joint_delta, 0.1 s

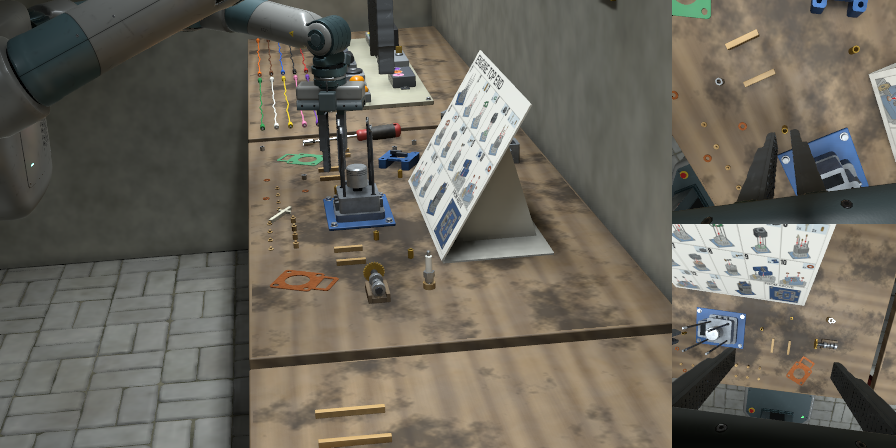R joints 115 -2 -98 52 -65 98 -126, 684 61 347, 0 0 -100, 0 -100 0, 128. L joints 91 57 -99 96 -90 82 -65, 613 394 61, 0 0 -100, 97 -25 0, 18. Torso joints 657. Base. Camera 515 -1672 734, 4 93 -36, 100 -7 -6

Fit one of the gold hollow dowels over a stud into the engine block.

L489499498499492487500500
